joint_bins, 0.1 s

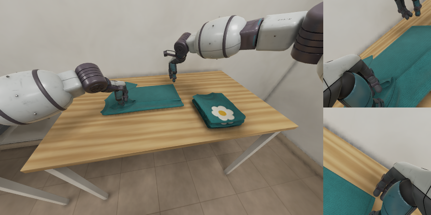R joints -36 145 60 78 85 -52 48, 956 -220 882, -8 -1 -100, 100 -2 -8, 36, tips 21 29 153, 30 86 155, 6 86 154. L joints 115 49 -81 113 50 -66 55, 788 119 848, 9 -2 -100, -96 25 -9, 14, tips 22 -41 152, 30 -75 154, 6 -76 154. Torso joints 290. Base. Head -10 42. Camera 257 -14 1246, 73 -13 -67, -17 -98 0

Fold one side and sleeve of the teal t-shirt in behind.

124 127 131 128 122 130 130 77 128 128 128 128 128 128 128 128 128 127 128 127 129 125 129 129 35 128 128 128 128 128 128 128 128 128 129 128 128 128 128 128
